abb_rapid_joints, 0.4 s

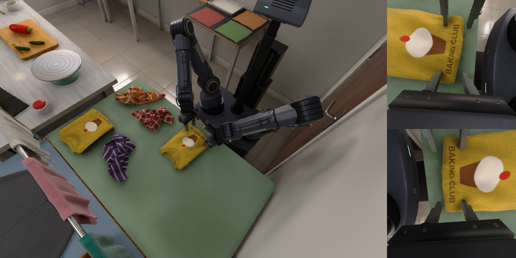R joints 24 15 44 131 -27 44 -50, 311 -120 832, 0 21 -98, 100 0 0, 49. L joints -8 22 21 128 -11 32 -53, 315 19 832, 0 -37 -93, -100 0 0, 50. Torso joints 397. Base. Camera 770 219 1747, -43 -29 -86, -65 75 7
T_ROB_R: MoveAbsJ [24.3,15.5,44.2,130.8,-27.0,44.0,-50.1], vmax, fine, tool0;
T_ROB_R: g_MoveTo 49.0;
T_ROB_L: MoveAbsJ [-8.1,21.5,20.8,127.6,-11.0,31.9,-52.8], vmax, fine, tool0;
T_ROB_L: g_MoveTo 50.3;
Set_torso [396.7];
Set_base [0.0,0.0,0.0];

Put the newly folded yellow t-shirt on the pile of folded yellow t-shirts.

T_ROB_R: MoveAbsJ [23.1,17.4,42.3,132.9,-30.2,40.8,-47.4], vmax, fine, tool0;
T_ROB_R: g_MoveTo 43.0;
T_ROB_L: MoveAbsJ [-8.5,23.7,19.7,129.2,-12.7,28.4,-52.4], vmax, fine, tool0;
T_ROB_L: g_MoveTo 43.3;
